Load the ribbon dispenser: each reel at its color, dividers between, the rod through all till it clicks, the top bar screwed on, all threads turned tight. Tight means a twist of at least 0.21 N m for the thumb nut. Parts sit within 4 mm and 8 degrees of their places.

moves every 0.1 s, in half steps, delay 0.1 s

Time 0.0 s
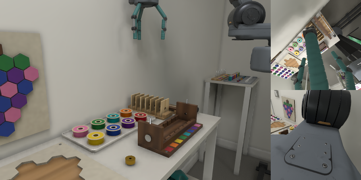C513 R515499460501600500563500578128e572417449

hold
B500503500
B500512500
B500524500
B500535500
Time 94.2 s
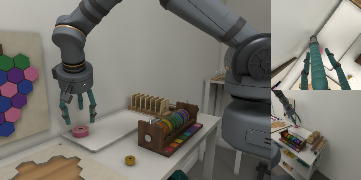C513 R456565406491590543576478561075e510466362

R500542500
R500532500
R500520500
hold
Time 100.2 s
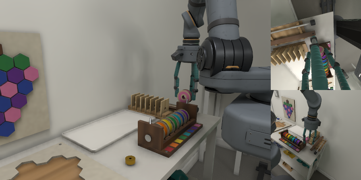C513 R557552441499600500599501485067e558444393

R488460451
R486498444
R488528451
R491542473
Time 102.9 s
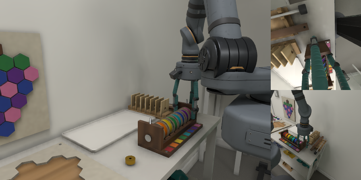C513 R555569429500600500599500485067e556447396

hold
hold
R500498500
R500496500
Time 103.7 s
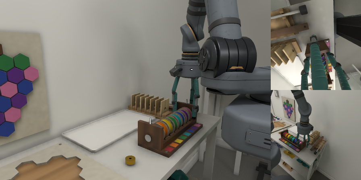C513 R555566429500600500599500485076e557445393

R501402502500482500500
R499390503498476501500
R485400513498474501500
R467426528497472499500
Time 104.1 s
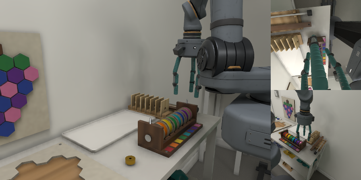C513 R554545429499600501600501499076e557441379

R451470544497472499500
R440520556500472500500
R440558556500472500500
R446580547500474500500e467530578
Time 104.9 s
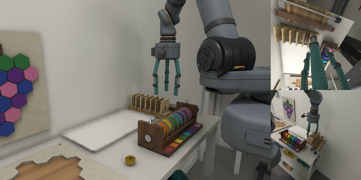C513 R536553446501600499594500534076e549447399

R499504503
hold
hold
hold
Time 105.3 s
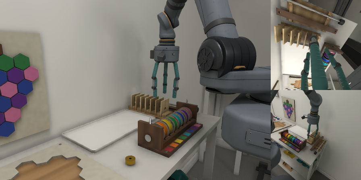C513 R535555447500600500593500537075e549448400

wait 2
R499500498500500500460
R500500500500500500460
R500500500500500500460
R500500500500500500460
R500500500500500500460
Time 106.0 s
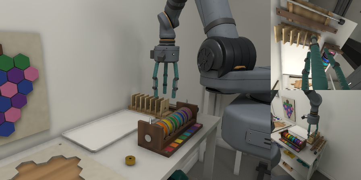C513 R535555447499600500593500536064e549448400

hold
hold
hold
hold
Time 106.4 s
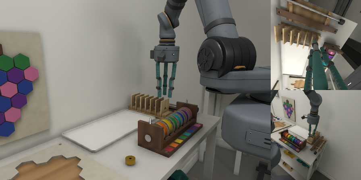C513 R535555447499600500593500536029e549448400

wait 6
R500502500
R500508500
R500516500
R500522500
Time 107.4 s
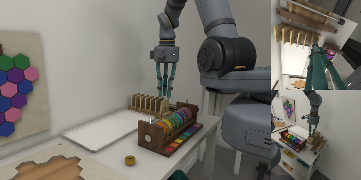C513 R535555447499600500593500536024e549448400

R500524500
R500520500
R500514500
R500508500
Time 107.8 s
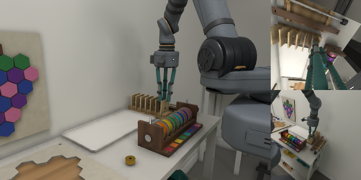C513 R535560447500600500593500536024e548450402

hold
hold
hold
R499500498499500498482
hold
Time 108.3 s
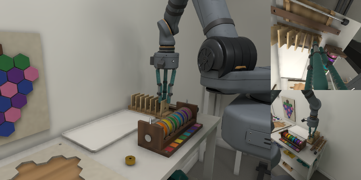C513 R535561447499600500593500536024e548450403

R498500501
hold
hold
hold
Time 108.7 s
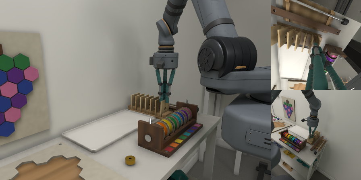C513 R535561447500600500593500536011e548450403

hold
hold
hold
hold
R500492500
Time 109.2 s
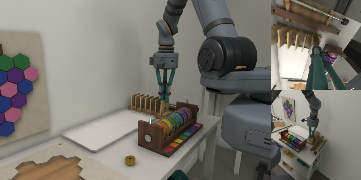C513 R535561447500600500593500536010e548450403

R500482500
R499466490500492500500
R494452475500482500500
R488446451500468500500
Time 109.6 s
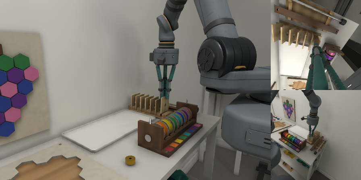C513 R535556445500600500591500540010e548449400

R481448430500452500500
R479450418497442499500
R477454411497438499500
R476460409497436499500
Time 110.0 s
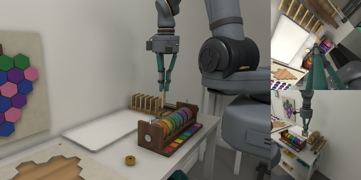C513 R531544430500600501570500571010e551443384

R475468405497436499500
R474478403497434499500
R474488401497434499500
R473496399498436501500
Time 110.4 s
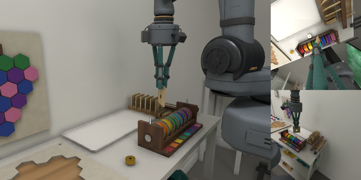C513 R526538409500600500528500596010e555440366

R474502401500438500500
R479510416500442500500
R483520436498446501500e503500476
R489526461496458499500
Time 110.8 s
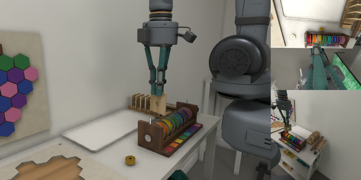C513 R521539391500600501487499599010e561440355

R494526483498474501500
R498518494500486500500
R499508498500494500500
R500500500
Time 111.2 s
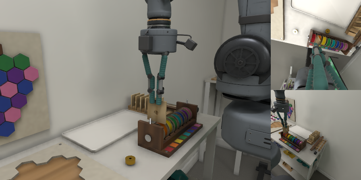C513 R520544385500600500464500593010e559440354

hold
R501500502
hold
hold
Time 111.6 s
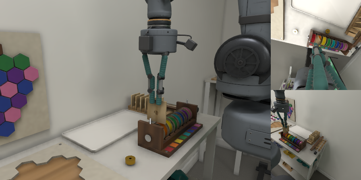C513 R520544385500600500463500593010e559440354

hold
R500502500
R500506500
R500514500
R502522499
R500534500
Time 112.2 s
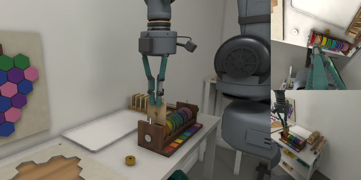C513 R520545385500600500464500593010e558440355

R500544500502500499500
R500540500
R500530500
R501520502e486506502
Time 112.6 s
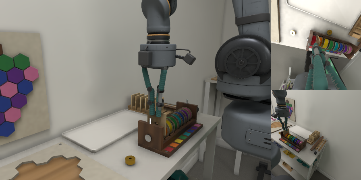C513 R520554385501600500463500593010e554441358

R500512500e491506499
Re497504499
R500500500500500500500
hold
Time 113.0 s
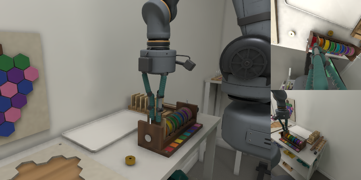C513 R520557385501600501463500593010e552442359

hold
R500508500
R500516500
R500518500
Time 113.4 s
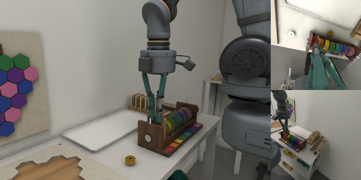C513 R520557385501600500464500593010e551442359

R500516500
Re495506497
R500504500
hold
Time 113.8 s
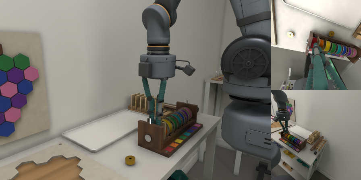C513 R520560385501600500464500593010e549443360

hold
R498500501
hold
hold
